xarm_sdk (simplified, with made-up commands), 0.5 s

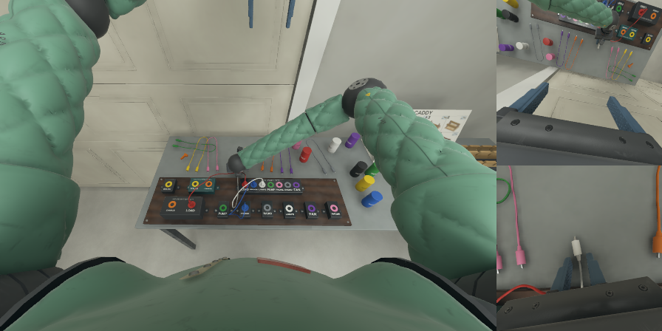R 674 60 23, 44 5 -89, 12 -99 0, 27. L 841 -69 634, 0 0 -100, 0 100 0, 110. Base. Head 0 54. Camera 142 0 816, 58 0 -82, 0 -100 0
right.set_servo_cartesian([673.6, 59.7, 23.4, 180.0, -26.6, 7.1])
right.set_gripper_position(211)
left.set_servo_cartesian([841.0, -68.5, 634.2, 179.9, -0.1, -180.0])
left.set_gripper_position(850)
base.move(0.0, 0.0, 0.0)
head.move(0.1, 54.1)

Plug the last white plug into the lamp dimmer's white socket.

right.set_servo_cartesian([694.6, 63.1, 14.7, 180.0, -34.6, 7.1])
left.set_servo_cartesian([841.0, -68.8, 634.3, 179.8, -0.1, -180.0])
base.move(-0.1, 0.0, 0.0)
head.move(0.0, 54.0)
